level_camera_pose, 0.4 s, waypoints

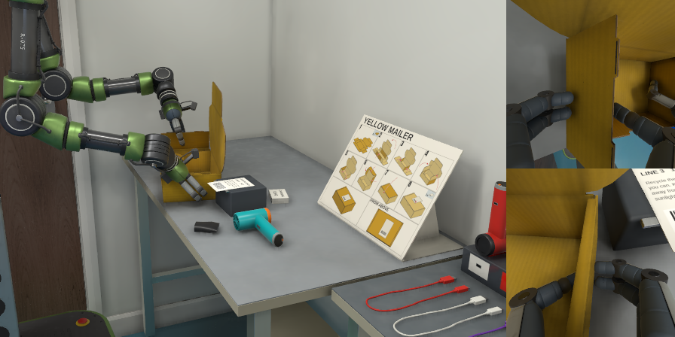R -152 613 1611, 59 77 23, 36 0 -93, 9, tips 0 -14 129, 12 12 130, -12 13 131. L -227 523 1833, 30 93 -20, 11 -24 -96, 46, tips 0 32 130, 12 -30 130, -12 -32 130. Base. Camera 1429, 0 31 95, 100 0 0
R462653653559577523536500407009t500500500i500500500m500500500 L443631708530593480511476404046t500500500i500500500m500500500 B500500500

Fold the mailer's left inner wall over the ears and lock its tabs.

R462654653561577522535499406005t500502500i500495498 L444631702530593478511474404046t500500499i500499501m500503500
